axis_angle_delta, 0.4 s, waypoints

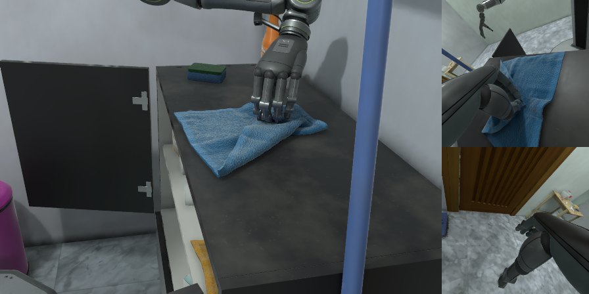R 688 -495 870, 0 0 -100, 100 0 0, 114, tips 18 -13 147, 25 124 148, 5 125 149, -15 125 145, -33 123 122. L 567 505 824, 0 -6 -100, -3 100 -6, 1, tips 19 -50 144, 25 -69 148, 5 -69 147, -15 -70 144, -33 -72 130. Camera 856 -268 1162, -40 79 -46, 88 47 4

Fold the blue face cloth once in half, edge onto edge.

right position: 0.0 0.0 0.0; rotation: 0.20 -0.98 -0.01 0.1
left position: 0.4 -0.2 2.7; gripper: 0.0; thumb: 0.2 -1.9 -0.8; index: -0.1 1.4 -0.5; middle: 0.0 0.6 -0.2; ring: 0.0 0.3 0.0; little: 0.0 0.3 0.0
